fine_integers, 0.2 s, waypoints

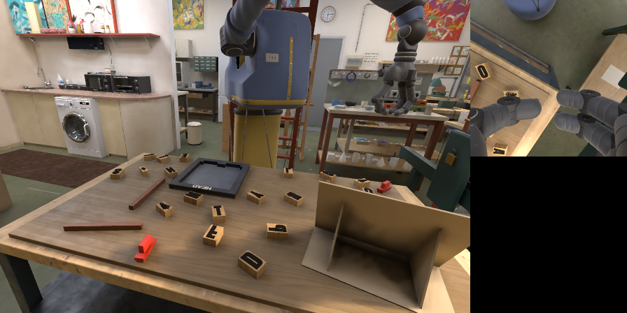R 657 218 1132, 0 0 -100, 1 100 0, 16, tips 0 -20 159, 15 18 160, -15 18 160. Base. Camera 1319 -522 1266, -90 23 -36, 23 97 3
65743,21768,113239,-190,-31381,-7,1622,0,-2025,15859,1517,1847,16004,-1517,1847,16004,0,0,0

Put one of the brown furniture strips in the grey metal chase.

66994,18755,110911,-1027,-31358,-13,1656,0,-1951,15767,1517,1926,16028,-1517,1926,16028,7,10,4
